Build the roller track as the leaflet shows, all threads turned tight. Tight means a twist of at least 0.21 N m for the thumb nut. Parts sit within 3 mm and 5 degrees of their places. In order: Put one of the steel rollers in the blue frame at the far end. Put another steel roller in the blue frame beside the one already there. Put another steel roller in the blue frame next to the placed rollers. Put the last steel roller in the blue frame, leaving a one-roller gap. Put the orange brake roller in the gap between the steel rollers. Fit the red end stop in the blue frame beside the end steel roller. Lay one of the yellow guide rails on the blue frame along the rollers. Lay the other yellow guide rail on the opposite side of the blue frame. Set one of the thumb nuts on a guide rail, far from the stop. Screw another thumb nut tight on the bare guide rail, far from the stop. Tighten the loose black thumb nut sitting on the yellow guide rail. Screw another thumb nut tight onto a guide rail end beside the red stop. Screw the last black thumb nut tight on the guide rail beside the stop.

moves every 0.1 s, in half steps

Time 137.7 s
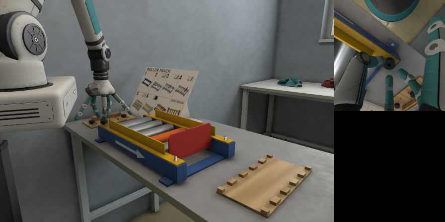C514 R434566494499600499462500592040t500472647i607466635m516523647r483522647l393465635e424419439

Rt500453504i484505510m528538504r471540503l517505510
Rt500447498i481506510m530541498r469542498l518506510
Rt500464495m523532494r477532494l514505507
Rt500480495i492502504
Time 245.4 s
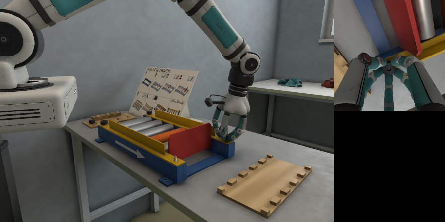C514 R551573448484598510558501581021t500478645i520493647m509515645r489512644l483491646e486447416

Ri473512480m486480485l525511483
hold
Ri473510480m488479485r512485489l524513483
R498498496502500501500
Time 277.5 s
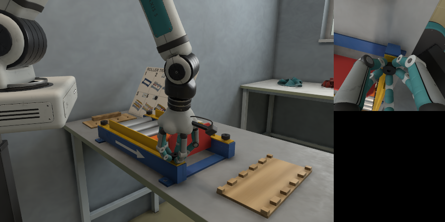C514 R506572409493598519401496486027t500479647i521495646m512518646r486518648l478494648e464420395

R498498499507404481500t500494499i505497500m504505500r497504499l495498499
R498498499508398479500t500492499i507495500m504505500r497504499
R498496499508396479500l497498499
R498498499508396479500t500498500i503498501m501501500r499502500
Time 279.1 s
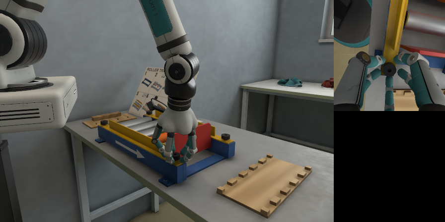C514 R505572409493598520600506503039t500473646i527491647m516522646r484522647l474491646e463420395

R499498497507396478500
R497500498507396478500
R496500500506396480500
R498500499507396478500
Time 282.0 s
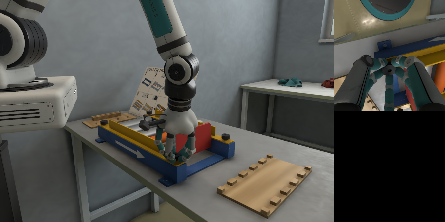C514 R506572409494598519548486587023t500480646i520494647m513515647r489516645l481495646e464420395

R497498498499540509500
R497498498499534509500
R497498498497534508500
R496498500497534508500r506490495l513500495
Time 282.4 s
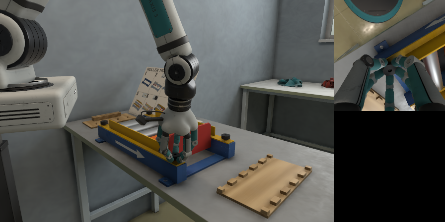C514 R506572409494598519571490570023t500480646i520494647m513515647r490515645l481495645e464420395

R496498500498546511500
R497498498496574517500i485505492m488489492r505491496
R497498498496594521500
R496498500495602523500
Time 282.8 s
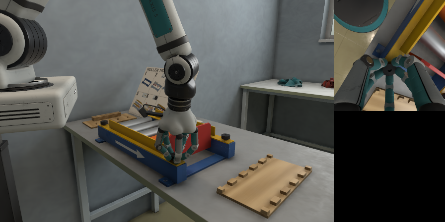C514 R506572409494598519598502518022t500479647i520494647m513514647r490515645l481494646e464420395

R496498500495604523500
R496498500495604523500
R496500500495604523500
R496500500495604523500t500511494i484504491m489490492r505493496l514501493
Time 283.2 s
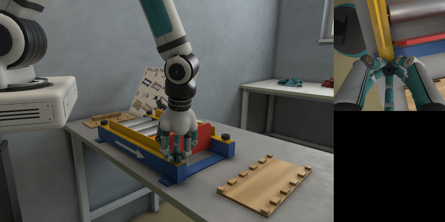C514 R506572409494598519587515452022t500479647i520494647m512514646r489514645l481494647e464420395

R496500500495604523500
R494500501495604523500
R494498501495604523500i485503492m490492494r506494498
R494498501495604523500
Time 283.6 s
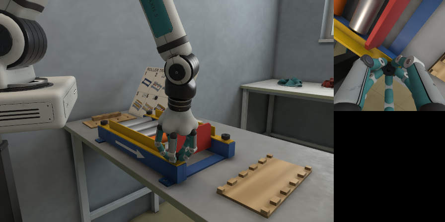C514 R506572409494598519526520406022t500479647i519494647m511514645r488514645l480494647e464420395

R496500502495604523500
R496500502495604523500
R496500502496604521500t500512494i486502493r508493495l516501492
R496500502494604520500
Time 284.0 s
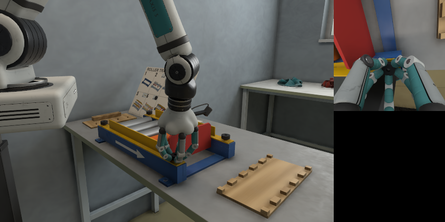C514 R506572409494598519450514414022t500479647i518495646m510514645r487515647l480494647e464420395

R496500502493604522500
R496500502495604523500i487500494m492492495l517501490
R499500502496604521500
R499500502497594519500
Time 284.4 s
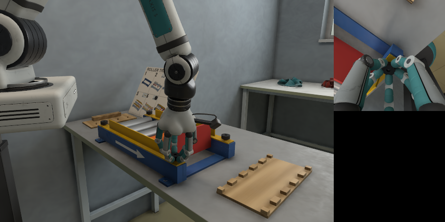C514 R506572409494598519404499474023t500480646i518495645m511515646r487516647l480494647e464420395

R499500502496578517500r509491494l517501491
R499500502497554512500
R499500502500526507500
Ri487499495r510490492l518501490
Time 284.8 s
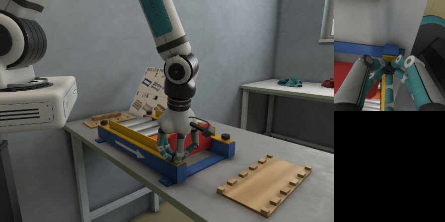C514 R506572409494598519401491515023t500481646i518495645m511515646r488516647l480494647e464420395

hold
hold
R498498499500500500500
hold
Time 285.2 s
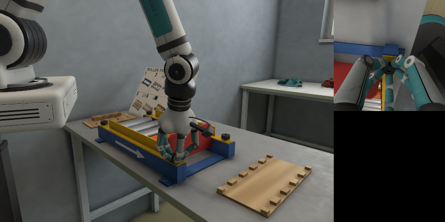C514 R506572409494598519402491515023t500481646i518495645m511515646r488516647l480494647e464420395

hold
Ri488498496l517501491
Rt500506498i492499498m495495497r506494496l511501495
R498500499t500501499i499500499m499499499r501499499l502500499
R499502502504498500500t500499500i500500499m500501500r500501500l499500500
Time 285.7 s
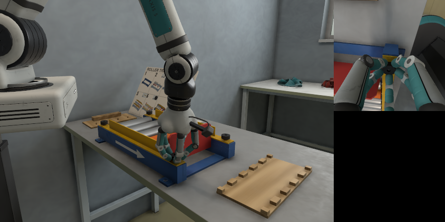C514 R506572409494598519402491515025t500480646i519495646m512516647r487517648l479494647e463420395

Ri501500500r500501500
R498500499503490499500t500499500i500499500m500501500r500501500l499499500
R498500499502466494500t500499500i500499500r499501500l499499500
R498500499506438487500t500496500i503498500m502503500r497503500l496498500
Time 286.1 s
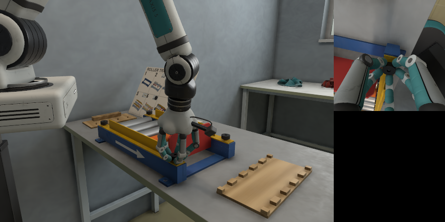C514 R506572409494598519400494497028t500478646i521495646m512517647r486518648l478494647e464420395

R498498499506414483500t500493500i506496501m504505500r496505499l495498500
R498496499507400481500t500493500i507496501r497504499
R498496499508394479500t500497500i504498501l498499499
R498498499510394478500i501500500r500501500
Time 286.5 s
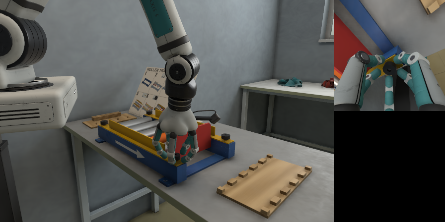C514 R506572409493598520428509431039t500471646i527491647m516522647r483522647l474492647e464420395

R498498499508394477500i499500500
R497498498507394478500
R496500500507394478500
R498500499507394478500
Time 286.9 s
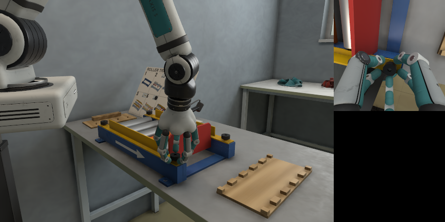C514 R506572409494598520499520402039t500472646i526491647m516522647r484523647l474492646e464420395

R498498499508394479500
R499498497508394479500
R499498497507394478500
R498498499507394478500
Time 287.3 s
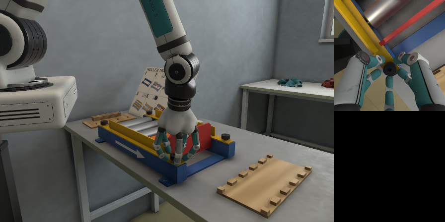C514 R506572409493598520571518432039t500472646i526491647m516522647r484523647l474492646e464420395

R498498499507394478500
R498500499508394479500
R498500499508394479500
R498498499507394478500
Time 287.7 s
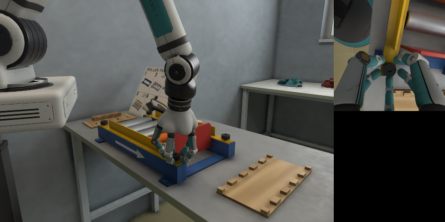C514 R506572409493598520600506504039t500472646i526491647m516522647r484523647l474492646e464420395

R498498499507394478500
R498498499507394478500
R497502498507396481500
R497500498507398478500i502498501
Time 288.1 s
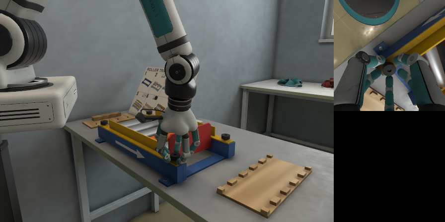C514 R506572409493598520568490573039t500472646i525492646m516522647r484523647l474492646e464420395

R498500499507398478500
R498500499506402480500
R498500499505418484500
R498498499505438489500
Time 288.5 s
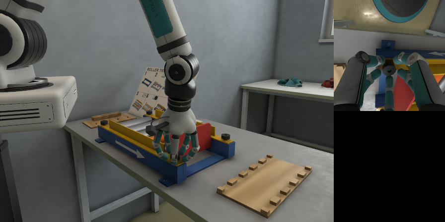C514 R506572409493598519508481598039t500471647i526491647m514522647r484523647l474492646e464420395

R498498499503466492500
Rt500503500m505500501
hold
R497500501500500500500m504502501
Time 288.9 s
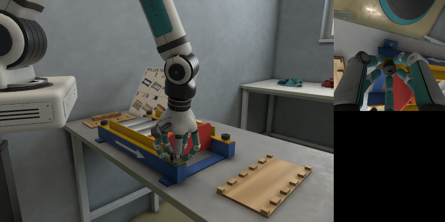C514 R506572409494598519498480598039t500471648i526491647m514520646r484523647l474492646e464420395

Rt500502499i498501500m501499501r502498500l501500501
R497500501i495502500m498497501r503495500l504501501
Rm498496500
Ri495502500m496495500r503495500l506502500
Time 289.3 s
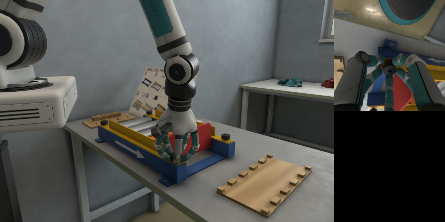C514 R506572409494598519497481598034t500470647i522493647m513518647r486519647l477493647e464420395

R497498501502506501500i495502500m496495500r504495500l506502500
R497498501498530506500i495502500m499499500r504495500l506502500
R498500499497556512500t500502499i499500499m500500499r501500499l506502499
R498500499495580516500t500506498i493503496m494493496r505493496l508502496
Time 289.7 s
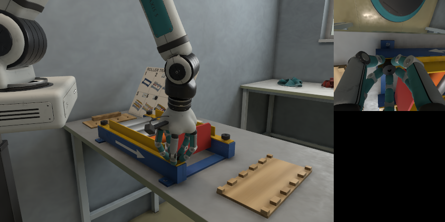C514 R506572409493598520526483595031t500472647i520492648m513517647r488517648l480495648e464420395

R497500498493596519500t500512494i483507489m488484489r511485489l518505489
R497500498494602520500t500518491i474510483m482477482r516477483l526507482
R497500498493604522500t500515492i473510482m482477482r516477482l527507482
R495498497493606522500i474512482
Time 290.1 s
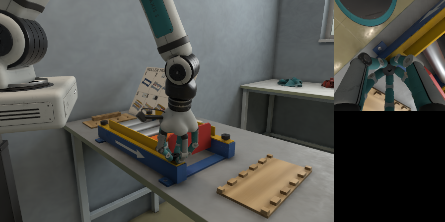C514 R506572409494598519586496551022t500479643i518490647m513513646r490515645l482496646e464420395

R494498498493606522500t500511494i474513482r514479484
R494498498495606523500i474515482m481480483
R494498498495606523500l526505484
R493498500494606525500m480481483r513480486l526505483
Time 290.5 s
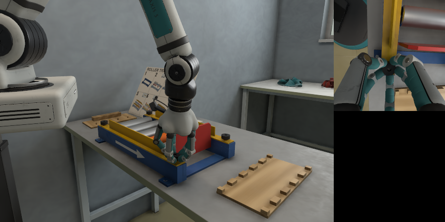C514 R506572409494598519596510475022t500478644i519489647m513512646r491514645l482496646e464420395

R494498501494606525500
R494498501495608523500t500513493i474517481m480483484r512480487l526504483
R494498501495608523500r511480487l527502483
R494498501494606525500i475518481m478485485r509479487l528499483
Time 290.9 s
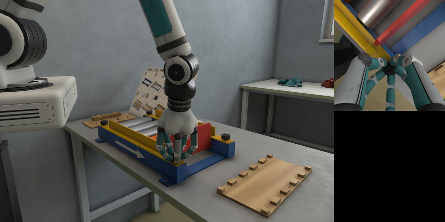C514 R506572409494598519548520414022t500478644i517489647m515509645r494516644l481500646e464420395

R496498502494608525500i476518481m477487485r507478487l528496483
R496498502495608523500t500513492m475488485r505477487l528494483
R496498502496604521500i477519481m474490485r503476487l529491483
R494498501495580518500i481521484m473493487r501474487l531484483
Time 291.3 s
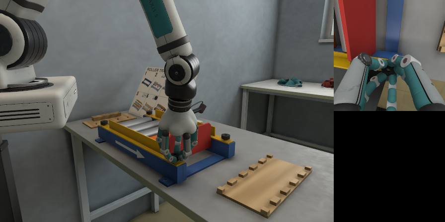C514 R506572409494598520475518405020t500480643i513487645m516505643r498517644l480506645e464420394

R498498499501488498500t500511494i482523484m471496487r500473487l532480482
Ri483525484m470498488r498472487l532479482
hold
hold
R494500501500502500500i483523484m472497487r501472485l534483481
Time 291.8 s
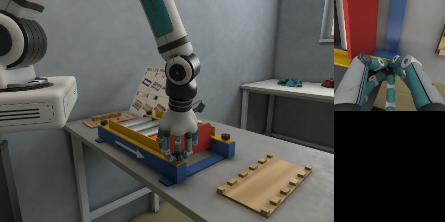C514 R507572409494598520488519403019t500480642i514490645m513506644r494516645l478502647e464420394

R493500503
R492500505500510504500
R491500504498518506500i484523484r500471484l535483480
R490500505500516504500
